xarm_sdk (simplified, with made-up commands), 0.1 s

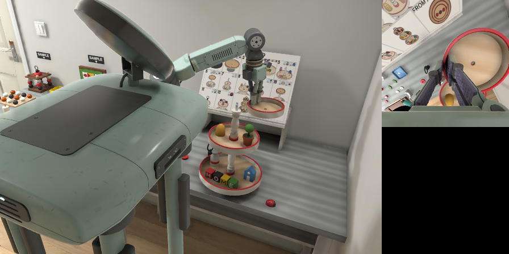R 724 -180 310, 11 -9 -99, -53 -85 2, 10. Base. Camera -427 -422 816, 79 36 -49, 42 -91 1
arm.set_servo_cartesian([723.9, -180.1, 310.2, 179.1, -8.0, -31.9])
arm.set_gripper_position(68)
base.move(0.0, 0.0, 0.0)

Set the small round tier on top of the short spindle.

arm.set_servo_cartesian([714.9, -167.6, 360.7, 179.0, -9.0, -39.2])
arm.set_gripper_position(0)
